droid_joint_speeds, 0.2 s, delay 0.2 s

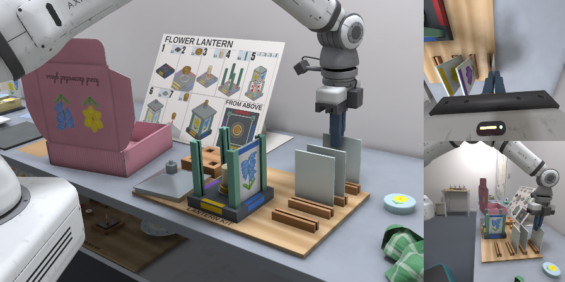R joints 49 60 65 0 55 -109, 518 -518 114, 0 0 -100, 87 -49 0, 3. Torso joints 518. Base. Camera -460 -426 488, 92 16 -35, 15 -99 -6

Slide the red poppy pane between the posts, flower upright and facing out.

[-0.04, -0.36, 0.25, 0.00, 0.11, 0.04, 1.00, 0.000, 0.000, 0.000, 0.00]
